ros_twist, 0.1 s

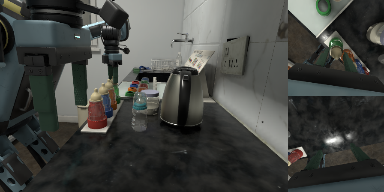R 402 -431 180, 0 1 -100, -1 -100 -1, 89. L 343 122 121, 1 -1 -100, 58 -81 2, 46. Base. Camera 534 -680 276, -5 96 -27, 100 6 3

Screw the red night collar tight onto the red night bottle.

right_twist: {linear: {x: 0.000, y: 0.000, z: 0.000}, angular: {x: 0.00, y: 0.00, z: 0.00}}
right_gripper: {position: 0.089}
left_twist: {linear: {x: 0.000, y: 0.000, z: 0.080}, angular: {x: 0.00, y: 0.00, z: 0.00}}
left_gripper: {position: 0.046}
cmd_vel: {linear: {x: 0.000, y: 0.000}, angular: {z: 0.00}}
